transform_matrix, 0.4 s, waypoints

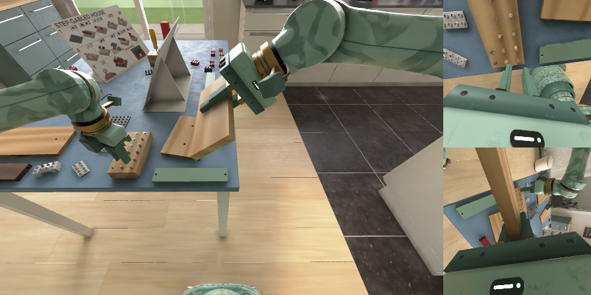R 469 24 268, 0 77 -64, 1 64 77, 15. L 474 285 99, 0 0 -100, -36 -93 0, 22. Base. Head 0 50. Camera 190 0 482, 64 0 -77, 0 -100 0
right matrix: -1.000 0.010 -0.003 0.469 0.004 0.643 0.766 0.024 0.009 0.766 -0.643 0.268; gripper: 0.015
left matrix: 0.931 -0.365 0.002 0.474 -0.365 -0.931 -0.002 0.285 0.002 0.001 -1.000 0.099; gripper: 0.022
base: 0.000 0.000 0.000
head: -0.001 0.874

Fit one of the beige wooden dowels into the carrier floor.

right matrix: -1.000 0.010 -0.003 0.469 0.004 0.642 0.766 0.024 0.009 0.766 -0.642 0.268; gripper: 0.000
left matrix: 0.928 -0.372 -0.003 0.476 -0.372 -0.928 -0.002 0.283 -0.002 0.003 -1.000 0.053
